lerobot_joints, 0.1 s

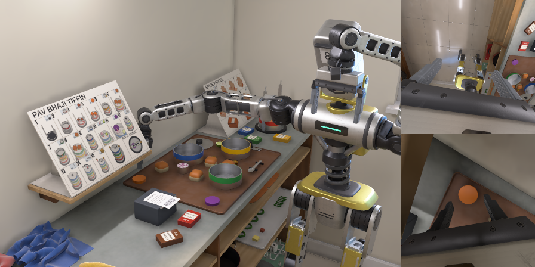R joints 63 85 -73 49 95 -71 4, 336 -726 88, 14 -11 -98, -65 -76 -1, 66. L joints 158 13 -130 67 -26 106 -141, 388 110 508, 0 0 -100, 0 -100 0, 110. Torso joints 477. Base. Camera 1520 527 928, -73 -57 -38, -61 79 0
{"right_j1.pos": 63.0, "right_j2.pos": 85.1, "right_j3.pos": -72.9, "right_j4.pos": 48.9, "right_j5.pos": 94.8, "right_j6.pos": -71.1, "right_j7.pos": 3.8, "right_grip.pos": 60, "left_j1.pos": 158.1, "left_j2.pos": 12.6, "left_j3.pos": -130.1, "left_j4.pos": 66.7, "left_j5.pos": -25.7, "left_j6.pos": 106.2, "left_j7.pos": -141.3, "left_grip.pos": 100, "t1.pos": 476.5, "forward.pos": 0.0, "left.pos": 0.0, "turn_left.pos": 0.0}

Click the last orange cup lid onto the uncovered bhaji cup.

{"right_j1.pos": 62.3, "right_j2.pos": 86.2, "right_j3.pos": -73.2, "right_j4.pos": 51.0, "right_j5.pos": 94.8, "right_j6.pos": -71.3, "right_j7.pos": 5.1, "right_grip.pos": 60, "left_j1.pos": 158.1, "left_j2.pos": 12.7, "left_j3.pos": -130.1, "left_j4.pos": 66.7, "left_j5.pos": -25.7, "left_j6.pos": 106.3, "left_j7.pos": -141.4, "left_grip.pos": 100, "t1.pos": 476.5, "forward.pos": 0.2, "left.pos": -0.1, "turn_left.pos": 0.1}
